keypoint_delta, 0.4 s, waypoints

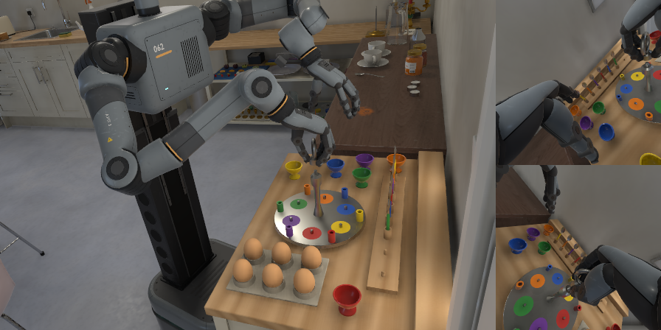R 87 469 817, 1 100 -1, 100 -1 -2, 12, tips 17 32 123, 25 59 124, 6 62 125, -13 56 121. L 164 443 1011, 0 100 0, -82 0 58, 96, tips 17 13 122, 29 -106 123, 6 -107 125, -18 -107 121. Base. Camera 655, -7 50 86, 99 14 0

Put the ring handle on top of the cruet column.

R501505500511499499488499500t501509497i500497499m500492497r500500500 L500500500 B500500500
